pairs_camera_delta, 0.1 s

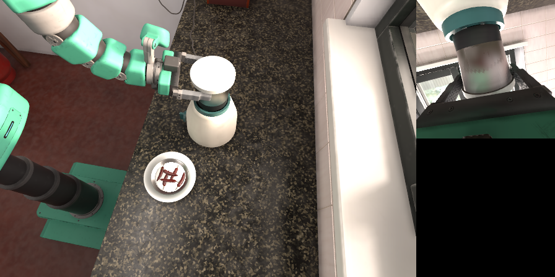R -3 -157 599, 98 12 17, 3 -90 43, 103. Camera 729, -1 -44 -90

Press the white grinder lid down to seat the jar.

position x=+0 y=+4 z=+9 grip=-10
